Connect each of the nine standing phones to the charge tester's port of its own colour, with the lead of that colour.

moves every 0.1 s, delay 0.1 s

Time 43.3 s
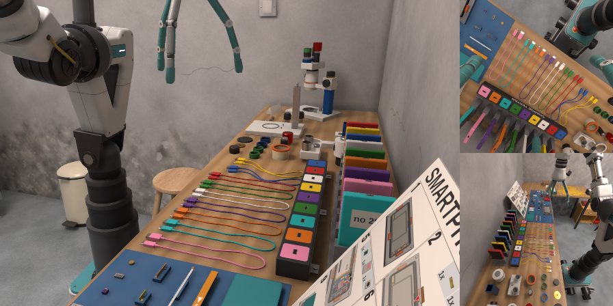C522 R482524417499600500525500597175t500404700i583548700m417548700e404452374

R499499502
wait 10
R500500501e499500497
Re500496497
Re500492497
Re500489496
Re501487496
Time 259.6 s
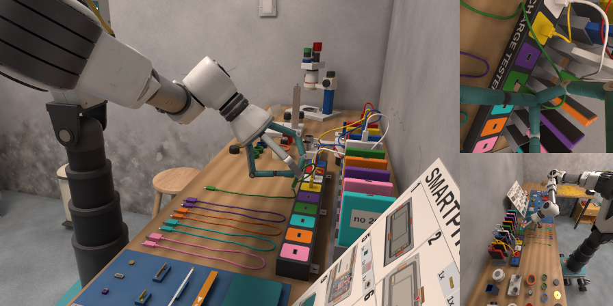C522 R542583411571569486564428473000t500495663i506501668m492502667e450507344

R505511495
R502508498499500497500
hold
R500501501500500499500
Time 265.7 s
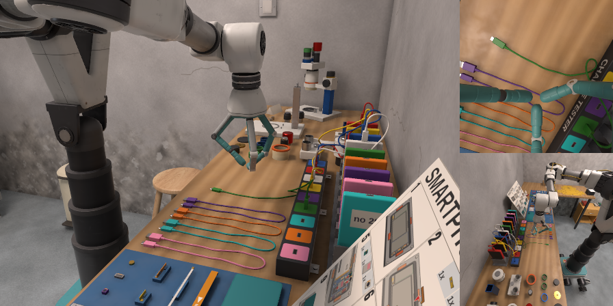C522 R508587433497600506591505459012t500487668i510506667m489506668e463491354

R469519531506503521500
R471520529506502518500
R477519524505502514500
R482519518503501510500
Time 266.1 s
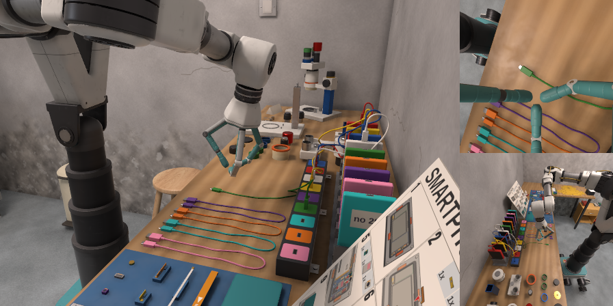C522 R496594444474595514586530458012t500487668i510506667m489506668e468497360

R489516512502501507500
R493512507
R497506504
hold
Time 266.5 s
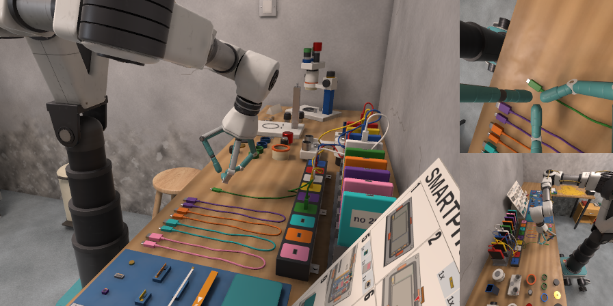C522 R493598447469594515584534458012t500487668i510506667m489506668e469501362

hold
hold
R499511501
R498521501
R498526501
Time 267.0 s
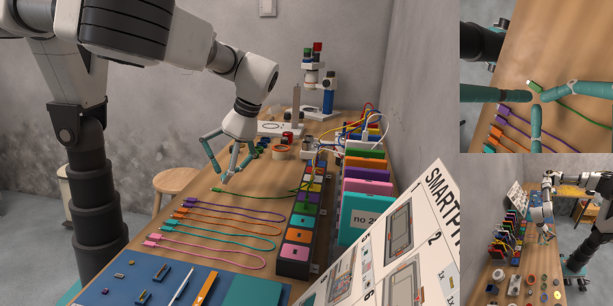C522 R493600447469594515584534458012t500487668i510506667m489506668e469503362

R499522501e501510503
R499515501
R498509502
R496504502
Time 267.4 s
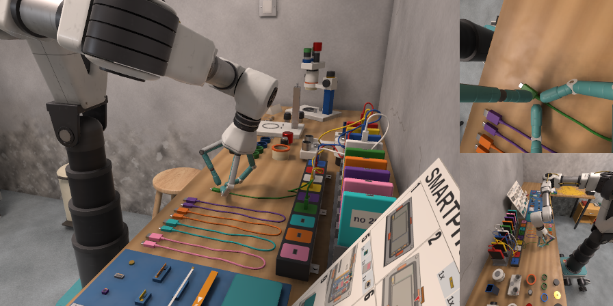C522 R493608447469594515584534458012t500487668i510506667m489506668e470506363

R496503502
R497504502
R498506502
R499508502
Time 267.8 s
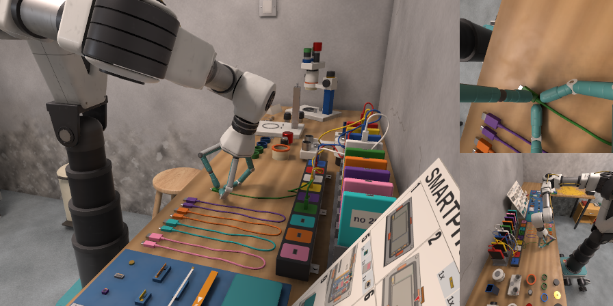C522 R492609447469594515584534458012t500487668i510506667m489506668e470507363

R499509501
Ri501500501
hold
Rt500501502i501501502m500502502
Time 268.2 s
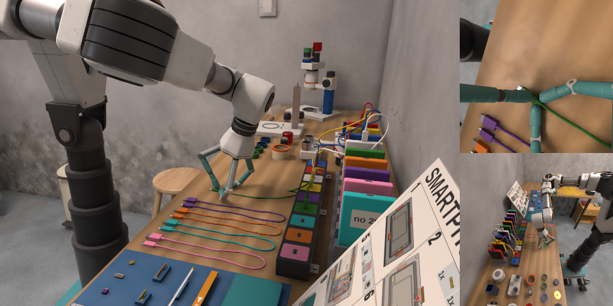C522 R492609447470594516584534458011t500486666i510505666m489505666e470507363

hold
Rt500502502i501501503m500503502
Rm499503503
Rt500504502i497499502m504500502
Rt500504501i497498501m504499501
Ri496498501
Rt500504501i496498501m500501501
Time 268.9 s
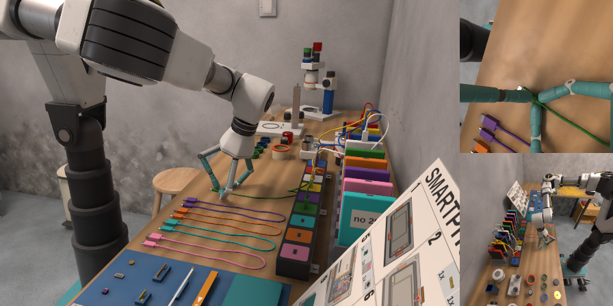C522 R492609447470594516584534458008t500487667i507504667m490505667e470507363

Ri500500501
Ri500501500
Rt500504501
hold
hold
Rm500501501
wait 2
Rt500500501i499499500m502500500
Rt500502499i496497498m504498498
Rt500503499i495497497m506497498
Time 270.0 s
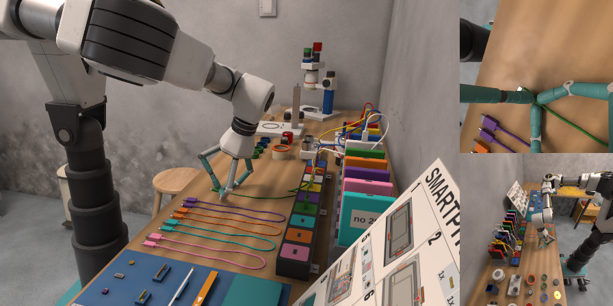C522 R492609447470594515584534458007t500489665i507503666m490504666e470507364

Rm506498498
R498505501
R497500501
R497498501
R498497501
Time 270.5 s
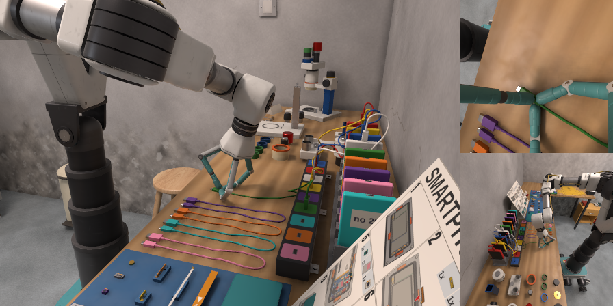C522 R493609447470594515584534458005t500491664i507503666m490504666e470507363

R498496501
R498493501
R499489501
R499485501t500502500i494498498m505498498
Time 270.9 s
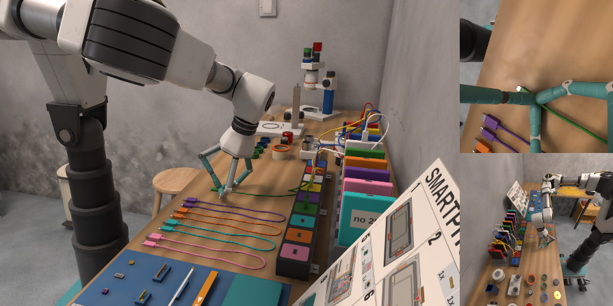C522 R492608447469594515584534458003t500492665i506502666m491504666e470506363

R500482501
R500479501
R499477501t500502500i494498497m506498498
R499476501
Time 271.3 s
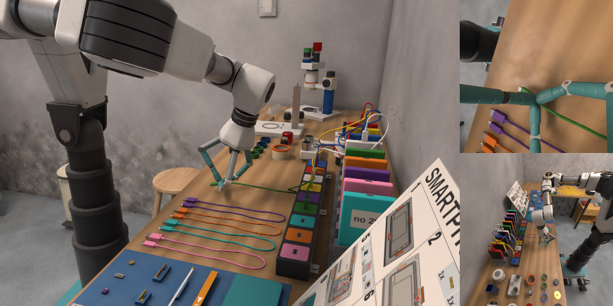C522 R492602447470594515584534458002t500493665i506502667m492503667e469503362

R499480501m506498497
Rt500502499i493497496
Rm506498497
hold
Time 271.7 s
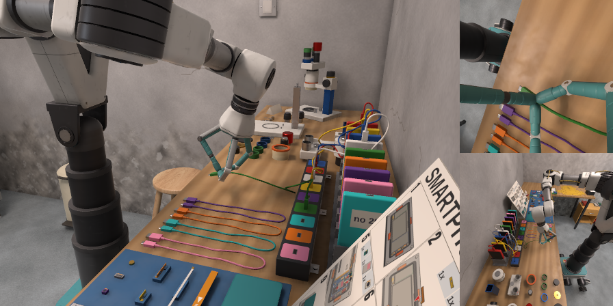C522 R492596447470594515584534458002t500493665i506502668m492503667e469500361

hold
R503488500501497497500t500505498i490495494m509496495e498490497
R507475498503493494500t500506496i488494492m512495493
R512461495505489491500t500507496i487494492
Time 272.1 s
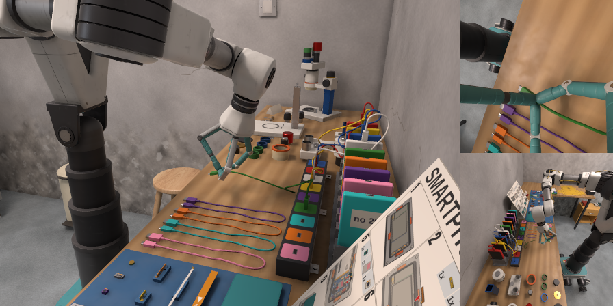C522 R493594447471594516585533460001t500495665i506502668m492503667e468498360

R515453494506486488500m512495493
R517450493506484487500
R519451492507483486500
R520456491507483486500
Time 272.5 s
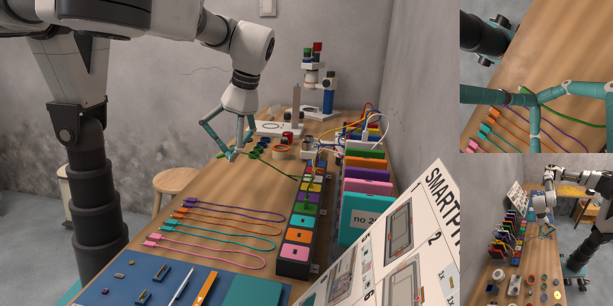C522 R500577444483597519596521479000t500496664i506502667m492503667e463490355

R521460491507483486500
R522464490507484486500e483487486
R523468490507484487500e484491487
R523470490507484486500
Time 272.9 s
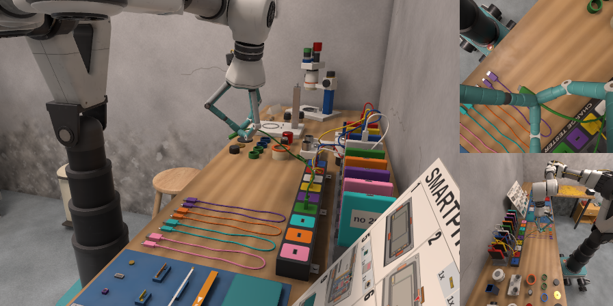C522 R507566441493597524600508497000t500496664i506502667m492503667e458486350

R524472490507483486500
R524474490507483486500
R525475489506484486500
R525477489507484486500
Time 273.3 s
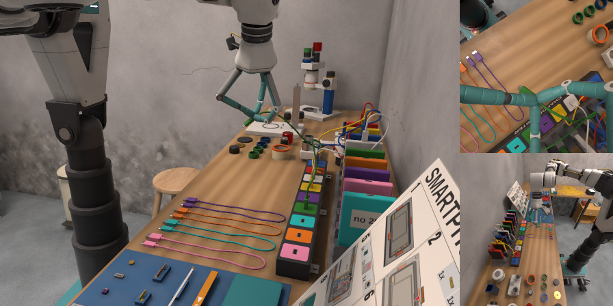C522 R516556438503595532598491517000t500496664i506502667m492503667e453486346

R526478489507484486500
R526481488507483486500
R527483488507483485500
R529485488507484485500
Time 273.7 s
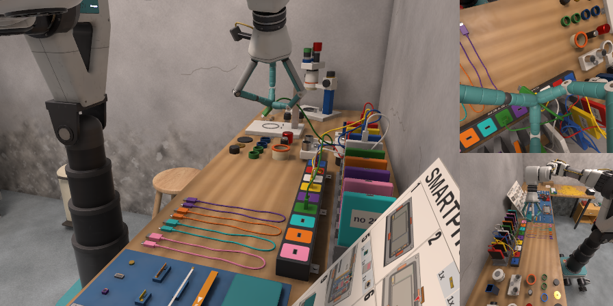C522 R526549434511590542590473534000t500496664i506502667m492503667e449488343

R529487487507484485500
R531490487507484486500e498509498
R532492486507483486500
R534496486507483486500
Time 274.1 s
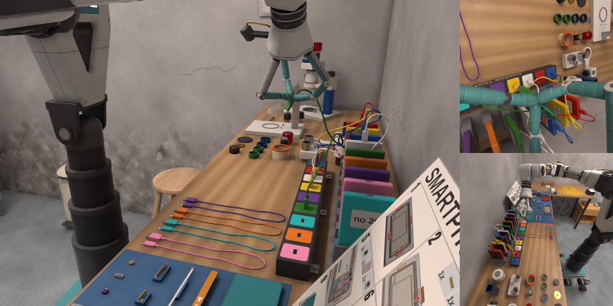C522 R539545429517583553574453549000t500496664i506502667m492503667e449491342

R535499485507483485500
R536503484507484485500
R537505483507484485500
R539508483507484485500
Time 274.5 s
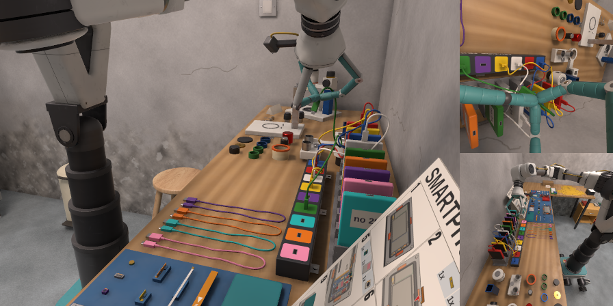C522 R550544425519576563557439556000t500496664i506502667m492503667e452498345

R540510482506484486500e524518521
R537516484505486488500e527516525
R533519486504489490500e527514526
R524521490503493493500
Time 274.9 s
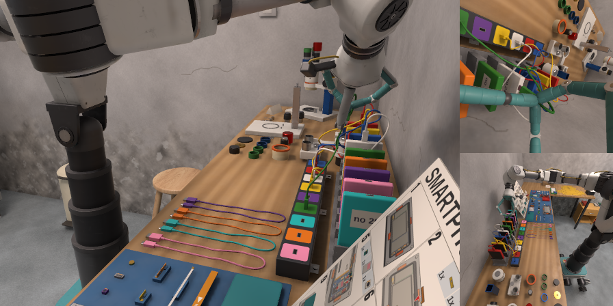C522 R563548419518568572536428559000t500496664i506502667m492503667e461503353

R515520493
R508515497500499498500
R503509500
R500504501
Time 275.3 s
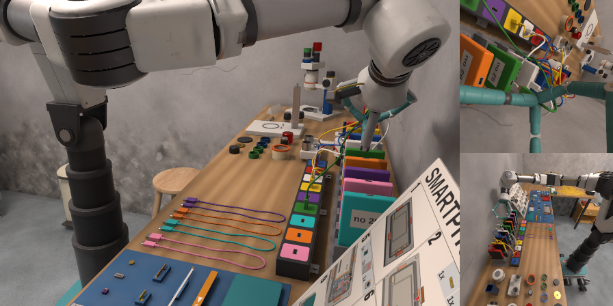C522 R569555417517565574530425559000t500496664i506502667m492503667e464507357

hold
hold
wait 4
R498498502
R498498502500499500500
